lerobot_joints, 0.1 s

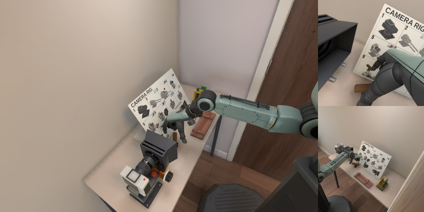R joints -63 -12 108 2 -58 15, 242 400 101, -16 12 -98, 63 78 -1, 66, tips 20 -5 149, 20 109 150, 8 52 89, -13 49 80. Torso joints 814. Base. Camera -256 440 704, 78 3 -63, -4 -99 -10
{"j1.pos": -62.8, "j2.pos": -11.7, "j3.pos": 108.1, "j4.pos": 2.3, "j5.pos": -58.4, "j6.pos": 15.3, "grip.pos": 58, "thumb_x.pos": 19.8, "thumb_y.pos": -4.8, "thumb_z.pos": 148.8, "index_x.pos": 19.6, "index_y.pos": 109.3, "index_z.pos": 150.0, "middle_x.pos": 7.7, "middle_y.pos": 52.2, "middle_z.pos": 89.4, "ring_x.pos": -12.9, "ring_y.pos": 48.6, "ring_z.pos": 80.4, "t1.pos": 814.5, "forward.pos": 0.0, "left.pos": 0.0, "turn_left.pos": 0.0}

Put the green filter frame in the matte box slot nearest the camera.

{"j1.pos": -54.8, "j2.pos": -11.9, "j3.pos": 110.6, "j4.pos": 6.6, "j5.pos": -61.6, "j6.pos": 6.4, "grip.pos": 49, "thumb_x.pos": 19.8, "thumb_y.pos": 1.0, "thumb_z.pos": 149.2, "index_x.pos": 19.6, "index_y.pos": 99.4, "index_z.pos": 150.0, "middle_x.pos": 8.1, "middle_y.pos": 52.3, "middle_z.pos": 89.2, "ring_x.pos": -12.9, "ring_y.pos": 48.6, "ring_z.pos": 80.3, "t1.pos": 814.5, "forward.pos": 0.0, "left.pos": 0.0, "turn_left.pos": 0.0}
